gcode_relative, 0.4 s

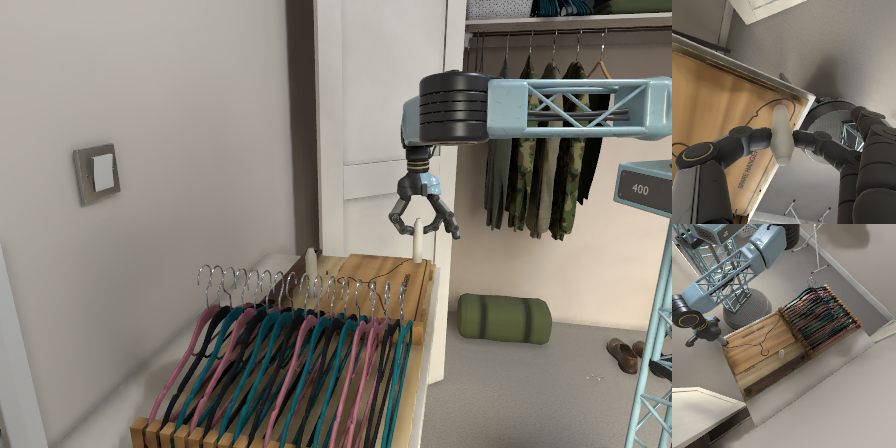R 410 -523 117, -5 2 -100, -99 15 5, 20, tips 0 -25 158, 30 95 176, 0 18 160, -30 95 176. Base. Camera 948 653 541, -23 -93 -30, -97 25 -1

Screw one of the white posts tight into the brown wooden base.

G91 G1 X1.4 Y2.2 Z-0.1 A0.1 B0.0 C-34.8 S5.5
